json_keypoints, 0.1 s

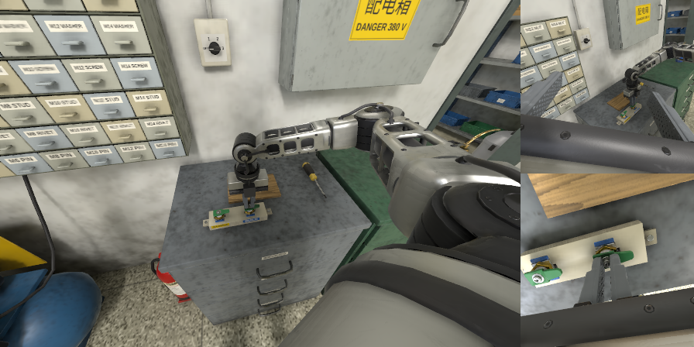R 424 -244 64, 0 0 -100, -45 -89 0, 9. L 331 255 512, 39 -92 -7, -87 -34 -37, 110. Base. Head -37 40. Camera 108 -51 499, 61 -46 -64, -60 -80 0
{"right": {"points": [423.5, -244.0, 183.7, 430.5, -230.7, 63.7, 417.2, -256.9, 63.6]}, "left": {"points": [284.5, 365.7, 520.1, 274.3, 233.5, 487.8, 387.1, 277.0, 535.7]}, "base": [0.0, 0.0, 0.000], "head": [-0.645, 0.698]}

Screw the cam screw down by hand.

{"right": {"points": [423.3, -243.6, 183.8, 431.9, -237.8, 63.8, 415.6, -249.4, 63.8]}, "left": {"points": [284.5, 365.7, 520.0, 274.3, 233.5, 487.7, 387.0, 277.0, 535.6]}, "base": [-0.2, 0.0, 0.000]}
